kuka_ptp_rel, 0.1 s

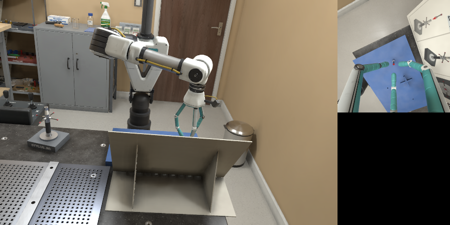R joints 112 2 -104 71 -70 84 -54, 536 147 103, -1 -2 -100, 49 -87 1, 33, tips 0 -23 200, 20 11 199, -20 12 200. Torso joints 284. Base. Camera 1461 -139 680, -87 19 -45, 15 98 11

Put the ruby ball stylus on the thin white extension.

PTP_REL {A1 0.13, A2 -0.01, A3 -0.14, A4 0.10, A5 0.13, A6 -0.11, A7 0.04}
GRIP(32.9)
